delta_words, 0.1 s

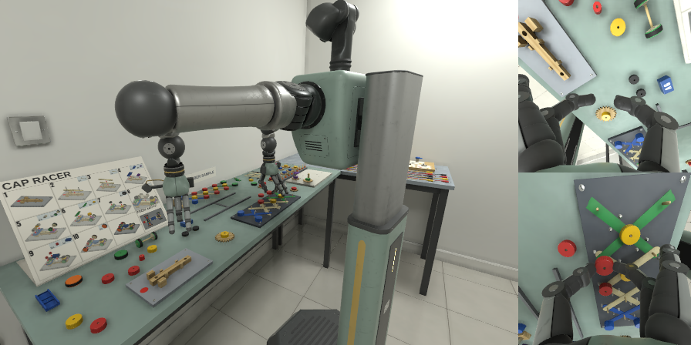R 48 409 1126, 2 100 -3, 83 -3 -55, 22, tips 0 -21 143, 23 85 143, 0 19 145, -23 90 140. L -261 348 709, 0 100 1, -33 0 94, 24, tips 0 22 129, 23 -102 129, 0 -20 131, -23 -102 129. Base. Camera 460, 0 27 96, 100 1 0

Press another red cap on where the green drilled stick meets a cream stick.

R left 1 down 5 away 2 close 15t500535479i500500500m500451465r500500500 L open 1i500501501m500500500r500500500 B500500500
